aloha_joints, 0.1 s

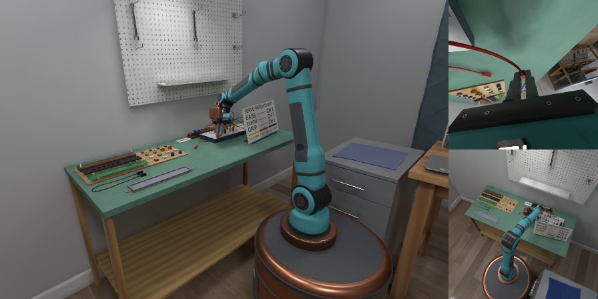R joints 8 10 109 33 90 -123, 633 37 832, -32 59 -74, -93 -33 14, 10. Base. Camera -418 1000 1252, 68 -65 -34, -70 -72 -2
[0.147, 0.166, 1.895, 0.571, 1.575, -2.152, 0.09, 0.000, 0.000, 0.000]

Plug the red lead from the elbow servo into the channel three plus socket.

[0.171, 0.168, 1.859, 0.574, 1.585, -1.928, 0.06, 0.000, 0.000, 0.000]
